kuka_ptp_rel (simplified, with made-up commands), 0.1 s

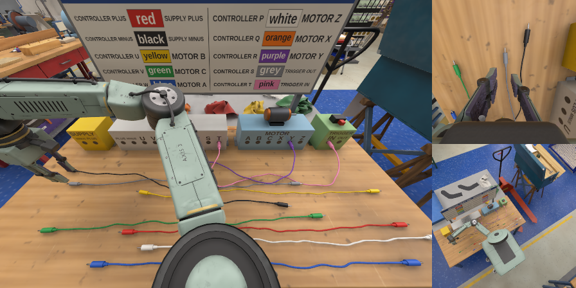R joints -16 108 -82 88 107 -98 21, 482 479 92, 0 1 -100, 100 -9 0, 28. Torso joints 586. Base. Head 0 46. Camera 236 0 476, 69 0 -72, 0 -100 0

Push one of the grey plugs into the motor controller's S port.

PTP_REL {A1 -0.76, A2 -0.36, A3 -0.28, A4 -0.60, A5 -0.40, A6 0.12, A7 -0.95}
